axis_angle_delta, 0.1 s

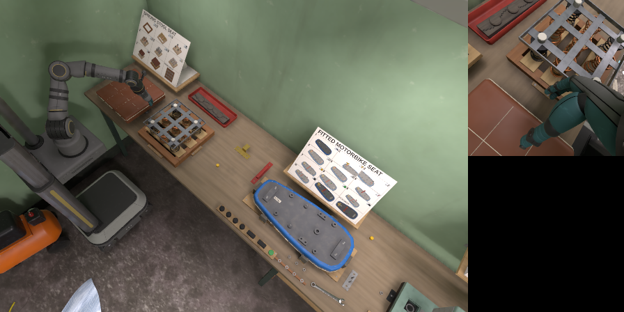R 518 -49 175, 24 57 -78, 3 -81 -58, 78, tips 13 -6 104, 18 85 106, 3 85 105. Base. Camera -92 -1107 1515, 42 28 -86, 64 -76 7

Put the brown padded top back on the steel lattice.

position: 0.0 2.3 -2.7; rotation: 0.90 0.03 -0.43 10.4; gripper: 7.8; thumb: 0.0 0.0 0.0; index: 0.0 0.0 0.0; middle: 0.0 -0.1 0.0
base: 0.0 0.0 0.0
